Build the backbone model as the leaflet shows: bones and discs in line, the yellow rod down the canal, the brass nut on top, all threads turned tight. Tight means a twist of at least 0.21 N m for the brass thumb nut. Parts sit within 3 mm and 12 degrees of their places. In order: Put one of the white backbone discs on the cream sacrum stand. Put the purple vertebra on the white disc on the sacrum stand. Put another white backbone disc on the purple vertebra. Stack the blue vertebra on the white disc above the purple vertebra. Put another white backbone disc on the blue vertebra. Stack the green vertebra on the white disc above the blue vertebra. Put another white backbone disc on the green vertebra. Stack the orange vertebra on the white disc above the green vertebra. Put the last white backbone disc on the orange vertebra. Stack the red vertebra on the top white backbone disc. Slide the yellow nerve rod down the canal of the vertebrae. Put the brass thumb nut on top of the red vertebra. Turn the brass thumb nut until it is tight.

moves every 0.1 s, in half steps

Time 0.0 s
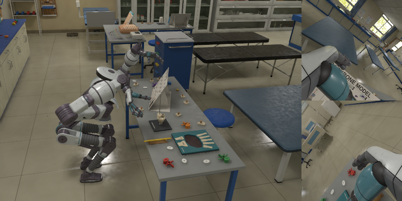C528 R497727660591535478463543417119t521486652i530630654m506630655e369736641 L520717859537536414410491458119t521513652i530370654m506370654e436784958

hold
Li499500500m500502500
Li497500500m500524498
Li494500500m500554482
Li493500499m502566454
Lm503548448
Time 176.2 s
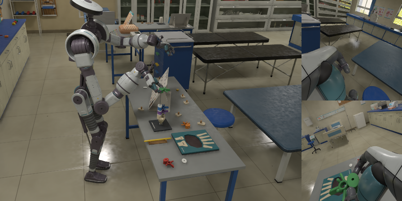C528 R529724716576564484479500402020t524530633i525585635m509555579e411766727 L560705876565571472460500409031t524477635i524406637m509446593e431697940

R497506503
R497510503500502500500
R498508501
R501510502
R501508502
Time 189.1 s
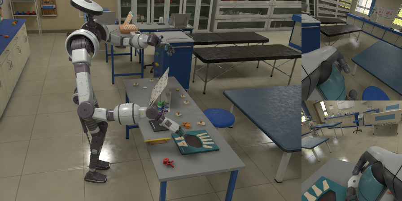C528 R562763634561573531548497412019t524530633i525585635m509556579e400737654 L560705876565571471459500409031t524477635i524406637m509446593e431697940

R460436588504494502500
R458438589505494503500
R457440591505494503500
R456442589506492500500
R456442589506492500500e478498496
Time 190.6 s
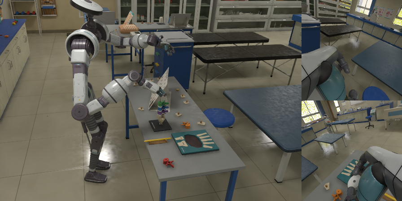C528 R527723703557569545560502420019t524530633i525585635m509556579e389743659 L560705876565571472460500409031t524477635i524406637m509446593e431697940

R485500574499496498500e513522531
R497508561500498497500t501504498i501495499e515522532
R507516544t500502499i500497500
R513516531m500500501
R510510515m500500502
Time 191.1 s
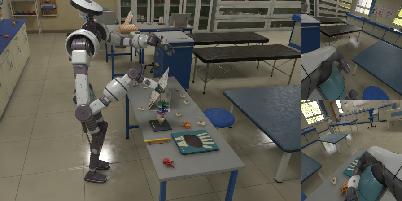C528 R527724717557569545561500421020t524530633i525585636m509556579e392749667 L560705876565571472460500409031t524477635i524406637m509446593e431697940

hold
hold
R498500501
hold
R495498497
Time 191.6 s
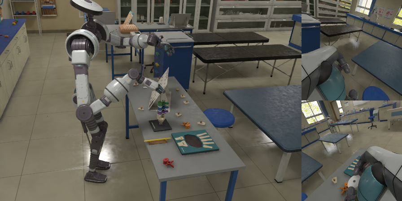C528 R527725718557569545562500421020t524530633i525585636m509556581e393749667 L560705876565571472460500409031t524477635i524406637m509446593e431697940

R483496486
R473494478
R469492477
R472492480
R477494483
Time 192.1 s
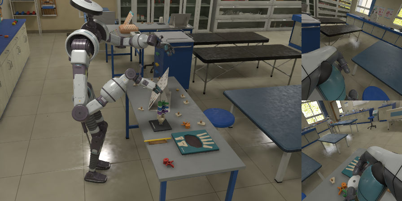C528 R521723713557568545562500421020t524530633i525585636m509556581e386747664 L560704876565571471459500409031t524477635i524406637m509446593e431697940

R485498489
hold
R499500498498500501500
Re503494492
hold
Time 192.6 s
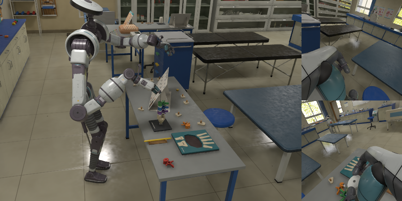C528 R519723712557569545562500421020t524530633i525585636m509556581e384746662 L560705876565571472460500409031t524477635i524406637m509446593e431697940

hold
R509500508
R520500514
R531502521
R533504522
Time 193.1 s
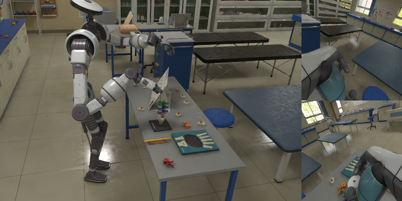C528 R522723714557569545562500421020t524530633i525585636m509556581e389747664 L560705876565571472460500409031t524477635i524406637m509446593e431697940

R530506519502502499500
R523508514
R515510511
R509510508500502497500
hold
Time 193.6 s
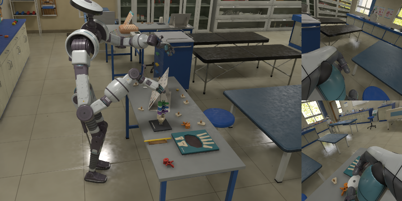C528 R528725718558569545561501421020t524530633i525585636m509556581e394750668 L560705876565571472460500409031t524477635i524406637m509446593e431697940

hold
hold
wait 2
R500502500i501495498m500499501
R500506500
R500510500498498501500
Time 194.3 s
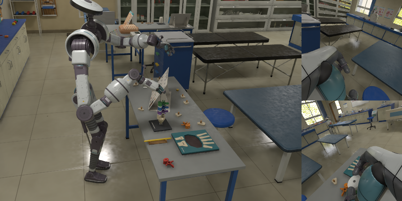C528 R528726718559568544560500420019t524530633i525585636m509555581e393750669 L560705876565571472460500409031t524477635i524406637m509446593e431697940

R500512500
R500510500
R500510500e493500498
R500508500e495498497
Re497498497
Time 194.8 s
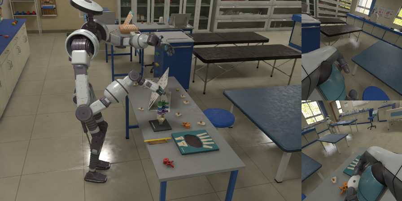C528 R528729718558569544561500421019t524530633i525585636m509555582e391750669 L560705876565571472460500409031t524477635i524406637m509446593e431697940

hold
hold
R500508500500502500500
R500518500
R501530502
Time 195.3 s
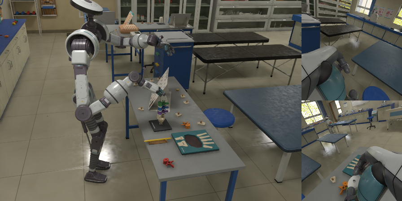C528 R528731718558569544560500420019t524530633i525585636m509555582e390750669 L560705876565571472460500409031t524477635i524406637m509446593e431697940

R500536500
R500542500
R500546500502500499500e473506505
R501542502e476504505
R500542500e477504507
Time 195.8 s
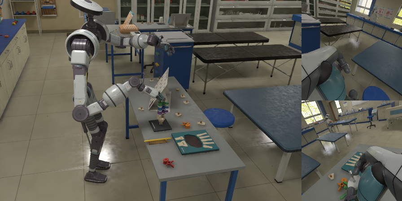C528 R529742718558568544560500420019t524530633i525585636m509555582e385752671 L560705876565571472460500409031t524477635i524406637m509446593e431697940

R500534500e481504509
R498532501e484504506
R500524500
R502518499
hold
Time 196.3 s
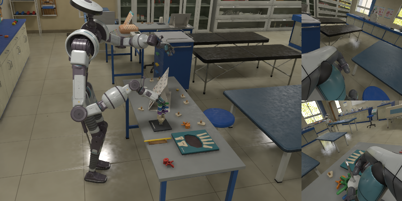C528 R529748718558568544560500420019t524530633i525585636m509555582e381753672 L560705876565571472460500409031t524477635i524406637m509446593e431697940

R500502500
hold
hold
Rt500501499i500498499
Rt499500500i500499500
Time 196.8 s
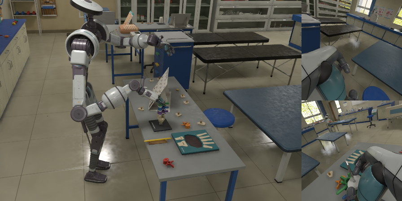C528 R529748718558568544560500420019t524530633i525585636m509555582e381753672 L560705876565571472460500409031t524477635i524406637m509446593e431697940

Rt500499500i500501500
Rt500499500
Rt500499500i500501500
Rt500498500i500501500
Rt500494501i499505499m500500501
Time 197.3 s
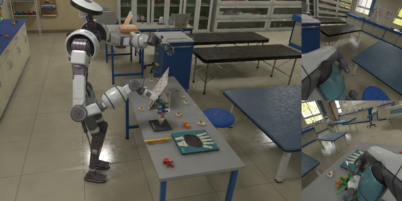C528 R529748718558568544560500420022t524528634i525587636m509555582e381753672 L560705876565571472460500409031t524477635i524406637m509446593e431697940

Rt500492503i499508501m500499505
Rt500496502i499506502m500500507
Rm500500508
R496498498m500500506
R493494495m500500504
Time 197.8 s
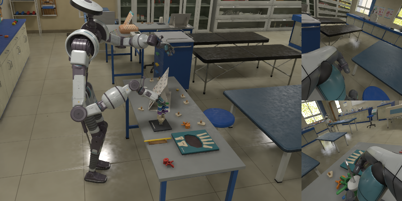C528 R528748718558568544560500420031t524522636i524594638m509554591e381753672 L560705876565571472460500409031t524477635i524406637m509446593e431697940

R491488492
R486484491
R488486492
hold
R499498498
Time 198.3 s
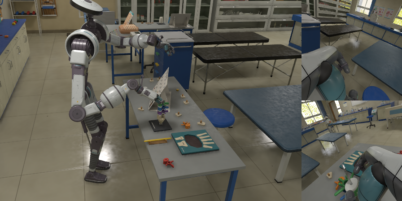C528 R526745716558568544560500420031t524523636i524594638m509554592e379752670 L560705876565571472460500409031t524477635i524406637m509446593e431697940

hold
hold
R487494488
R473488475
R462480459498500501500e462470456
R464474446497498503500e467456441
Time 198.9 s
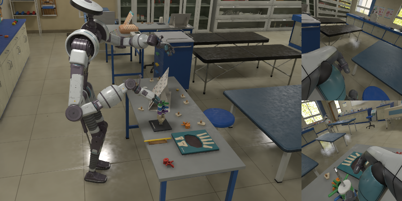C528 R521742711558569544560500420031t524523636i524594638m509554592e375749666 L560705876565571471459500409031t524477635i524406637m509446593e431697940

R490474434491490511500
R523480426487480519500
R557492429488474523500
R574510438491470526500
R586524449497468524500e592430441
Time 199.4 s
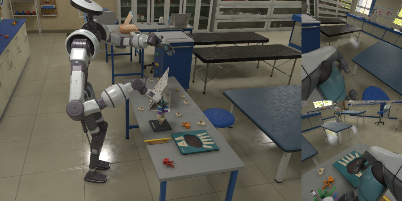C528 R527741696540579546572503431031t524523636i524594638m509554592e384731646 L560705876565571472460500409031t524477635i524406637m509446593e431697940

R592532457500468521500e593446464
R595546465505466514500
R597554474508464512500
R596568483511464506500
R596570491513466502500
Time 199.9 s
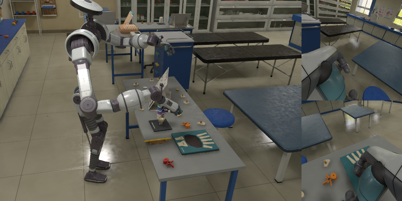C528 R551754688511580558589517459031t524523636i524594638m509554592e407723643 L560705876565571472460500408031t524477635i524406637m509446593e431697940

R591576501514466498500
R590576509515466493500
R587578517514468488500
R585580524512470487500
R580576531510474484500
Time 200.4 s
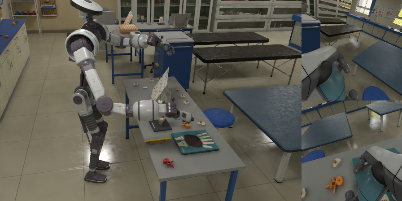C528 R570771690499573568598515485031t524523636i524594638m509554592e431728658 L560705876565571472460500408031t524477635i524406637m509446593e431697940

R574574539510476481500
R562566544509480479500
R549560545505484482500
R537552542502490487500
R524546537501494492500
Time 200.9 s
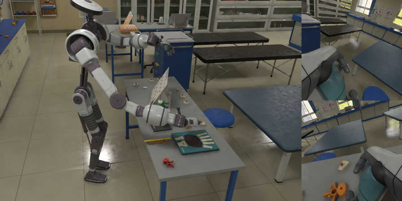C528 R585788701497568573600501503031t524523636i524594638m509554592e452728678 L560705876565571472460500408031t524477635i524406637m509446593e431697940

R515538529
R508528522
R503516513
R500508506
hold
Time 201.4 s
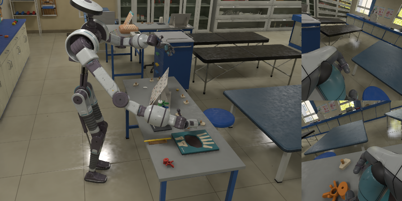C528 R586793704497569572600500504031t524523636i524594638m509554592e455728684 L560705876565571472460500409031t524477635i524406637m509446593e431697940

hold
hold
R498508513
R495518528
R493528538
R495528536502500499500
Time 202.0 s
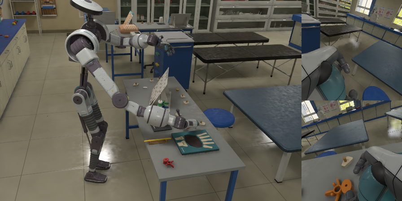C528 R586796709497569572600500504031t524523636i524594638m509554592e454731686 L560705876565571472460500409031t524477635i524406637m509446593e431697940

R497524530
R497524524
R497522518
R499518514
R500510506
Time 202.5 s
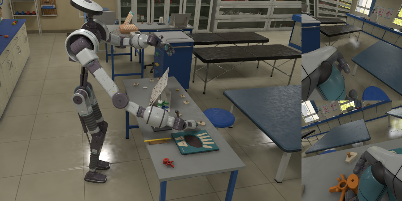C528 R585802715497568573600500504031t524523636i524594638m509554592e454733689 L560705876565571472460500409031t524477635i524406637m509446593e431697940

hold
R500500500
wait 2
Rt500503497i500497497
Rt500505497i501495497
Rt500504498i501495498
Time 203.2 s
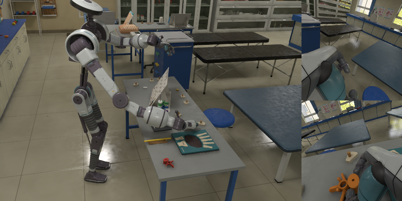C528 R585802715497569573600500504026t524526633i525590635m509554592e454733690 L560705876565571472460500409031t524477635i524406637m509446593e431697940

Rt500503500i500496500
Ri500495500
Rt500503500i500495500
Rt500504500i500495500
Rt500499500i500499500
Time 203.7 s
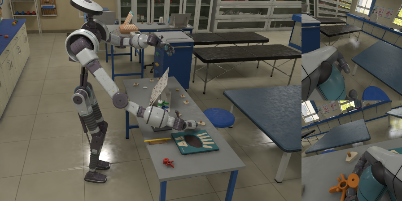C528 R585802715497568573600500504020t524529634i525585635m509554592e454733690 L560705876565571472460500409031t524477635i524406637m509446593e431697940

Rt500501499i500498499m500500499
Rt501504498i501496498m500500496
Rt501507498i501494498
Rm500500496
R500500500t500506499i501492498m500500496
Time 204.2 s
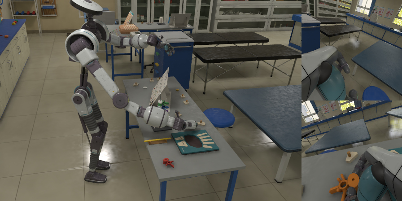C528 R585802715497569573600500504019t524530633i526584635m509554588e454733690 L560705876565571472460500409031t524477635i524406637m509446593e431697940

Rm500500496
Rm500500496
Rt501506498m500500496
hold
R500498500m500500496
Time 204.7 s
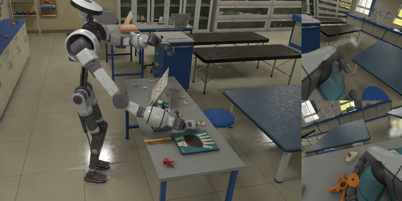C528 R585802715497568573600500504018t524531633i525584635m509554582e454733690 L560705876565571472460500409031t524477635i524406637m509446593e431697940

R500482500
R500460497
R499436493m500502499
R499418490500502500500e472498456
R497404487502510499500e456504443
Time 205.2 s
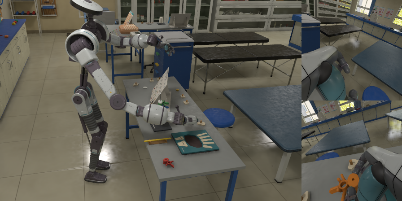C528 R585788714498569572600500502019t524531633i525584635m509556579e450733684 L560705876565571471459500409031t524477635i524406637m509446593e431697940

R491394484504520499500
R483388483506530498500
R477382483506534495500
R470386484505536493500
R464392486503538492500
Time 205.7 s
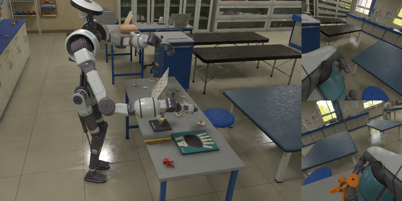C528 R582763710518567572598497479019t524531633i525584635m509556579e433735668 L560705876565571471459500409031t524477635i524406637m509446593e431697940

R460398490502540493500
R455404494501540492500e435532498
R452412497499540493500e442544524
R448420498496540493500e449552542
R445426500495540494500
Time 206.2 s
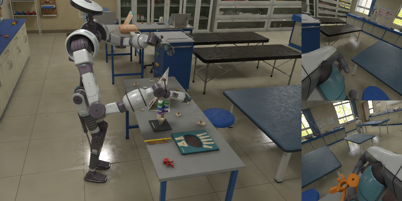C528 R570736707549565559582489444019t524531633i525584635m509556579e416743668 L560704876565571471459500409031t524477635i524406637m509446593e431697940

R442438503495540494500
R440444507495540497500
R438450509493540498500
R437456510494542500500
R435464514496542501500
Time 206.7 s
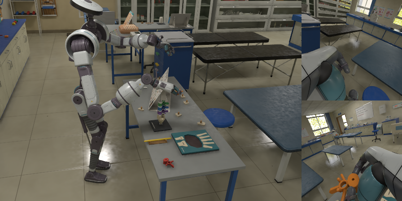C528 R555723708568564536558483420019t524531633i525584635m509556579e409755685 L560705876565571471459500409031t524477635i524406637m509446593e431697940

R435470517498542504500
R436476518500542506500e504528581
R438484520502542506500e506524580
R439488521504542505500e508520576
R440496523507540505500e512510548
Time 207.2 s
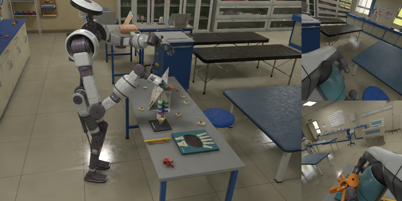C528 R539716711575565512527486405019t524531633i525584635m509556579e408763704 L560705876565571472460500409031t524477635i524406637m509446593e431697940

R446500523510540505500e517504535
R452506521510540505500e518506548
R459510523511538504500e515508569
R467516520511534504500
R477516520511530504500
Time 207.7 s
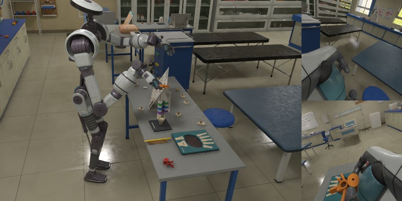C528 R527717715576565494495496400019t524531633i525584635m509556579e410765717 L560705876565571472460500409031t524477635i524406637m509446593e431697940

R488522516510526502500
R498524513507520502500
R509526508504512502500
R520524504
R517518501
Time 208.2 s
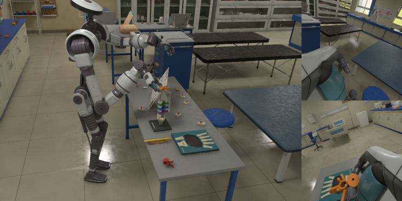C528 R528722717575565488483500401019t524531633i525584635m509556579e411765726 L560705876565571472460500409031t524477635i524406637m509446593e431697940

hold
hold
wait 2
R498504501498500501500
R498508501e494502490
R498510501497500500500t499505499i501492497
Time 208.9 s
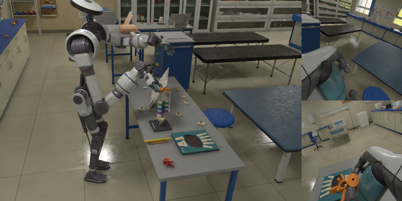C528 R529724717574566487484499401019t524531633i525584635m509556579e411765726 L560705876565571472460500409031t524477635i524406637m509446593e431697940

R500510500
R500510500
R500510500498500501500
R500510500
R500510500
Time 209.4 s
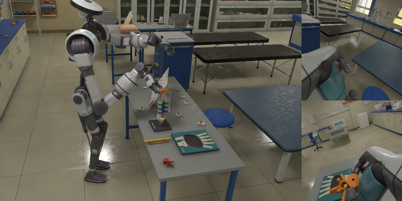C528 R529727717574566486484498401019t523531634i525584635m509556579e409766725 L560705876565571472460500409031t524477635i524406637m509446593e431697940

hold
hold
hold
R500508500499498498500
R499516498
R499526498
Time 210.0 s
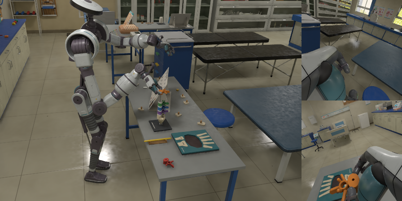C528 R529728717575565486484497401019t523531634i525584635m509556579e407766724 L560705876565571472460500409031t524477635i524406637m509446593e431697940

R500530500
R500536500e475506493
R500540500e475506490
R500538500e477504491
R500536500
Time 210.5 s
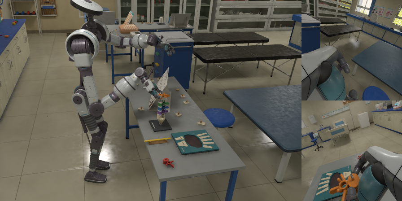C528 R529738717575565487484497401019t523531634i525584635m509556579e401767723 L560705876565571472460500409031t524477635i524406637m509446593e431697940

R500528500
R500526500
R500520500
R500516500
hold
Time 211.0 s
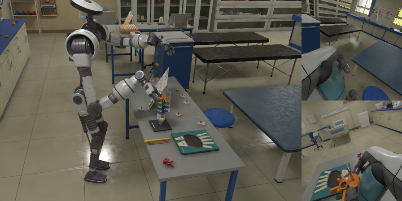C528 R529743717575565487484498401019t523531634i525584635m509556579e398768723 L560705876565571472460500409031t524477635i524406637m509446593e431697940

Rt502505498i502492496
hold
hold
Rt500503500i500496499
Rt499500500i499500500
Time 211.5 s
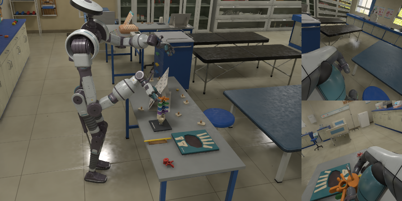C528 R529744717575565487484498401020t525530634i526584635m509556579e397768723 L560705876565571472460500409031t524477635i524406637m509446593e431697940

hold
Rt499499500i500501500
hold
Rt500498500i500501500
Rt500494500i499505500m500500501
